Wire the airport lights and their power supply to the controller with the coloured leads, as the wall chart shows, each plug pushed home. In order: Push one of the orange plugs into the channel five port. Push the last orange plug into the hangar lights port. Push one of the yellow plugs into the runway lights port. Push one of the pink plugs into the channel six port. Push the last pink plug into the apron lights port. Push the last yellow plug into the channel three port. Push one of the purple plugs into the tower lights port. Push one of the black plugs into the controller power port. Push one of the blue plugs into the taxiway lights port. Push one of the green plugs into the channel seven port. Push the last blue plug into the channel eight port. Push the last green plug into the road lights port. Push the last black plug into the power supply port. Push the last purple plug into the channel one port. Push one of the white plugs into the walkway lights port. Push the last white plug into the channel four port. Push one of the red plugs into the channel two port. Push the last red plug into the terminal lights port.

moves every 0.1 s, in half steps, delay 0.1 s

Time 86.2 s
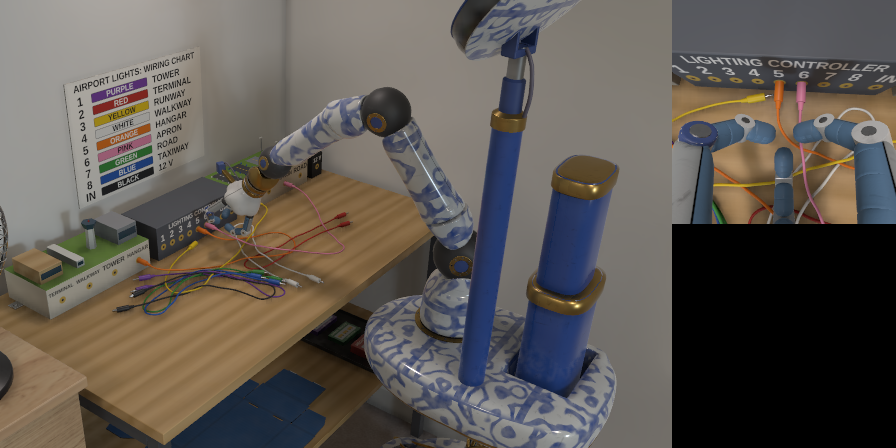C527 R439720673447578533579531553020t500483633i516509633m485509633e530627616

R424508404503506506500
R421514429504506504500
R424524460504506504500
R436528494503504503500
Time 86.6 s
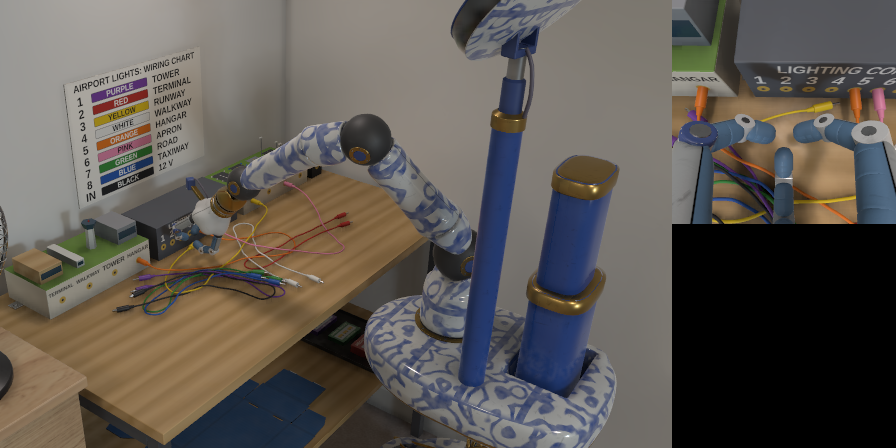C527 R423722656445575537579533551020t500483633i516509633m485509633e520634598

R454526513501504501500
R476514516
hold
R501500501
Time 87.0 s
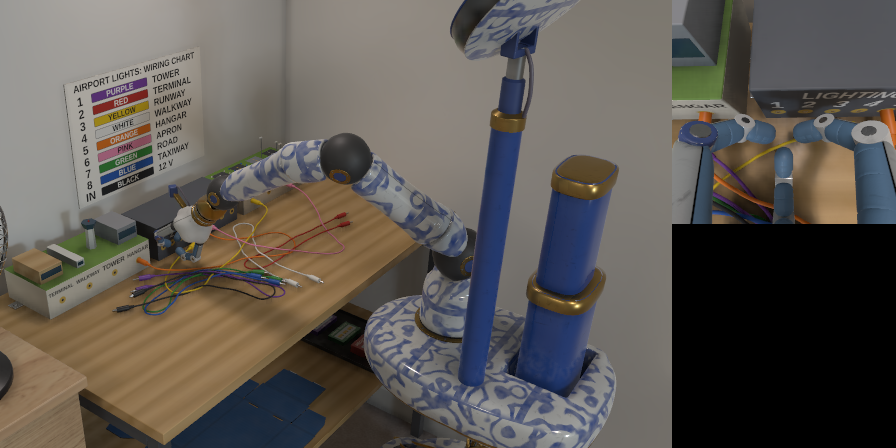C527 R415727657446574539581533549020t500483633i516509633m485509633e511643595

hold
Rm508496502
Rm509495499
Rm513493490
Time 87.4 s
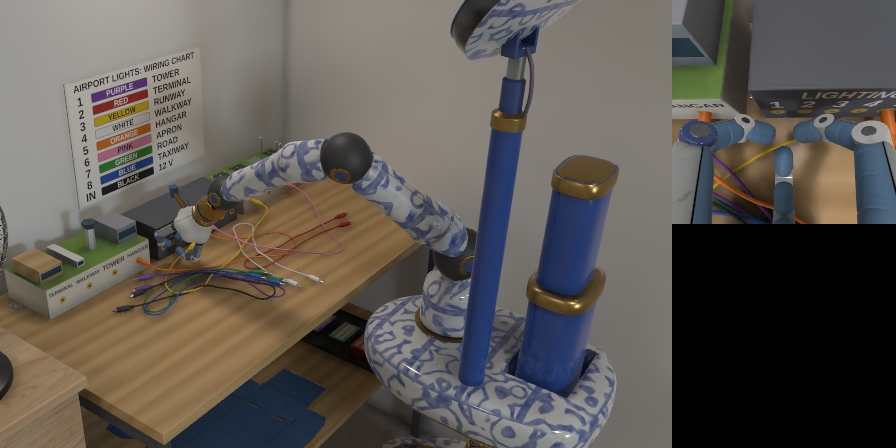C527 R415727657445574539580533549018t500483633i516509633m487507634e511643596

Ri499500499m513493489
Rm512493488
Rm511494488
Rm510494487
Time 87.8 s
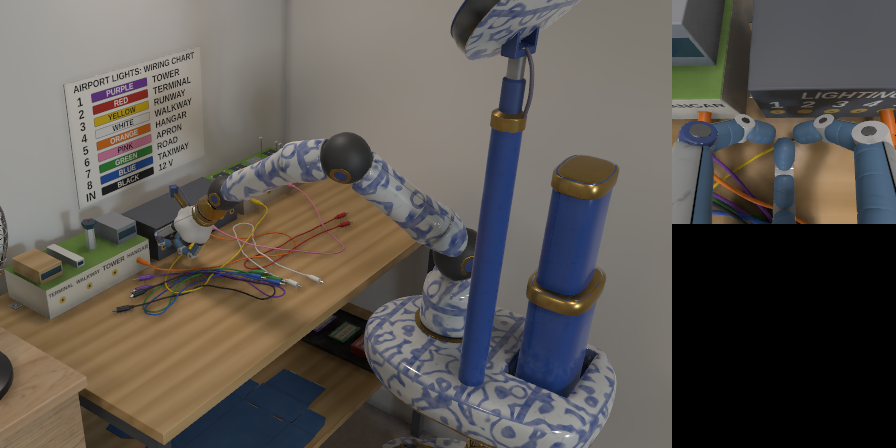C527 R415727657445574539580533549009t500483633i515509633m502499623e511643596

Rm509495486
Rm508495486
Rm507496485
Rm506496487
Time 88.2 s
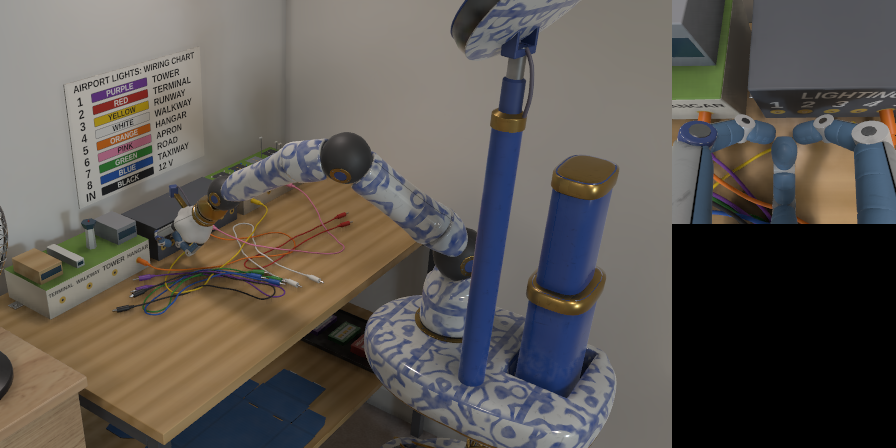C527 R415727657445574539580533549017t500483633i515509632m513493606e511643596

hold
hold
Rt500508508i493495502
Rt500513502i491494498
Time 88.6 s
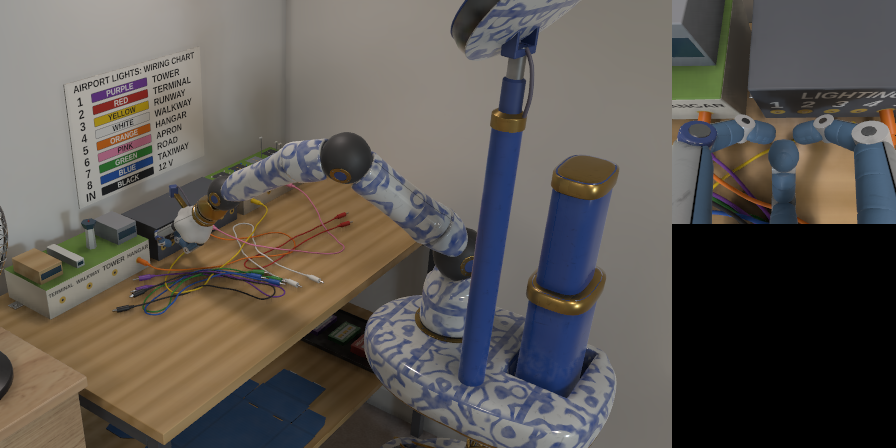C527 R415727657445574539580533549021t500483633i515509632m517490596e511643596

Rt500517495i490494497
Rt500521488i489494493
Rt500519488i489494494
Rt500518489
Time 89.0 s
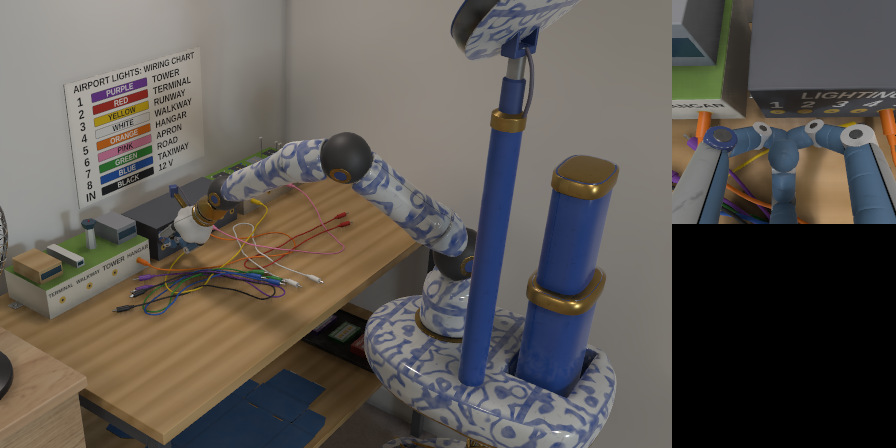C527 R415727657445574539580533549005t500499633i507507632m518490596e511643596

Rt500518487
Rt500519486
hold
Rt500516486i491487493
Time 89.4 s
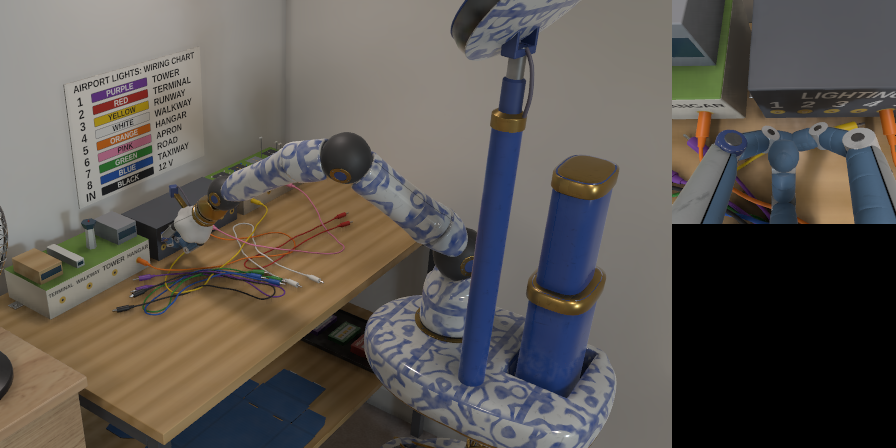C527 R415727657445574539580533549010t500505634i507512634m518490596e511643596

Rt500514487
Rt500514488i492486493
R500500500t500506496i497494498
R494512503
R490524507t500506496i498494498
R489532509t500506496i498494498
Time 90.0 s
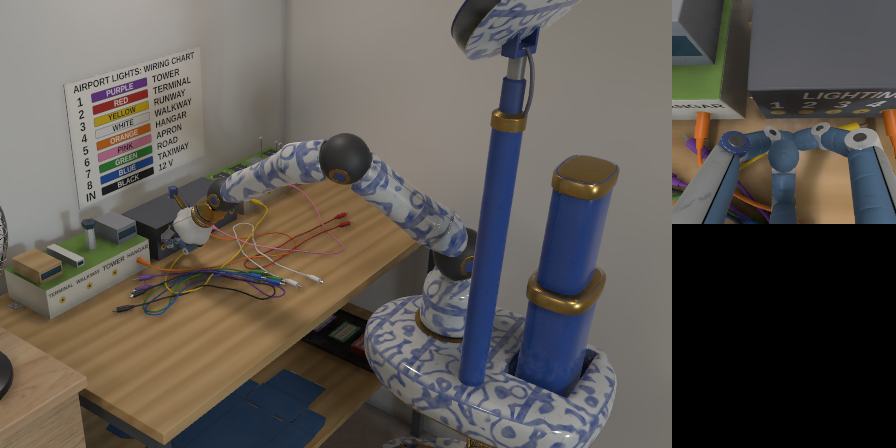C527 R414728657445574539580533549011t500505636i508513634m518490596e511643596

R490532507
R493530504t500506496
R499524504
R500512500
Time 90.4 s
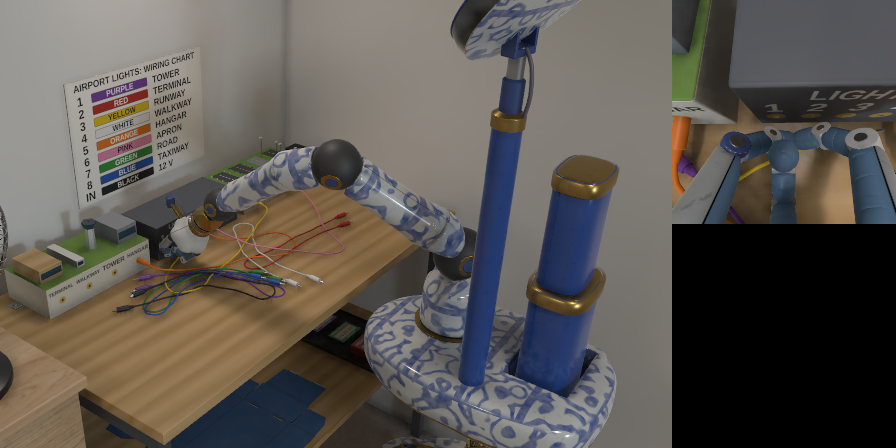C527 R412735659445574539580533549012t500506636i508513635m518490596e507647598

R501506499t500506496i498494498
hold
Rt500504498
hold
R501508499
R500510500
R500500500
hold
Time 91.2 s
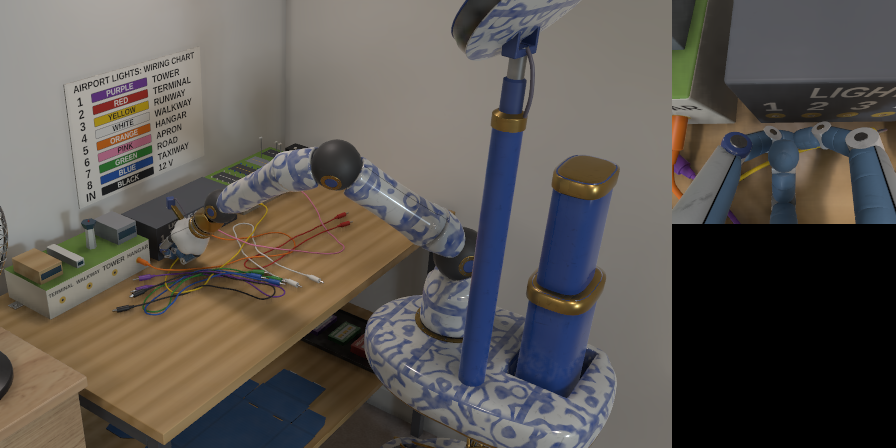C527 R412735659445574539580533550012t500506636i509513635m518490596e507647598

Rt500502498
Rt500502498
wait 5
R511500497497500497500
R525500494494500494500
